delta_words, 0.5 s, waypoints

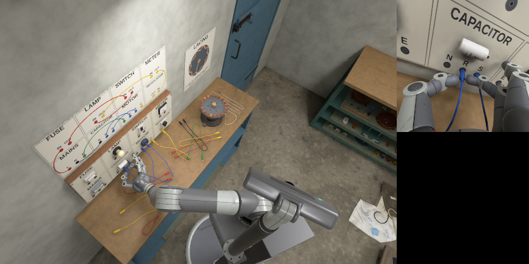R -312 1439 619, -75 16 64, 56 -34 75, 12, tips 0 -20 157, 30 95 176, 0 16 161, -30 95 177. Base. Camera 2381, 6 85 53, 100 -7 0

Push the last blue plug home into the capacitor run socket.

R right 5 down 1 near 3 tipaway 0t500501500i500525485m500501499r500525484 B500500500
